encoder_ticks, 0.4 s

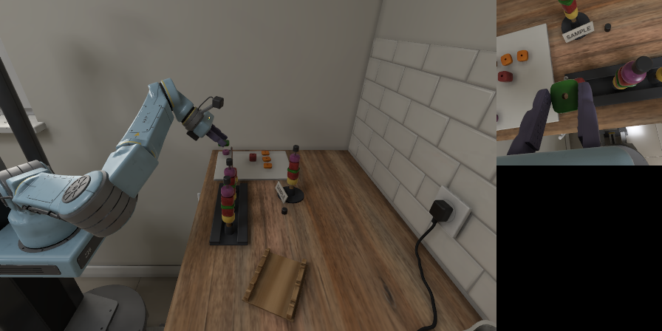R joints 36 78 118 116 109 -124 117, 593 96 202, 74 1 -67, 1 -100 0, 32. Torso joints 499. Camera 668 -561 503, 0 87 -50, 100 0 1
2461,2933,3386,3365,3285,643,3375,32,499

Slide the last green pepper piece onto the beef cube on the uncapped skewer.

2437,2972,3389,3331,3244,631,3341,27,499
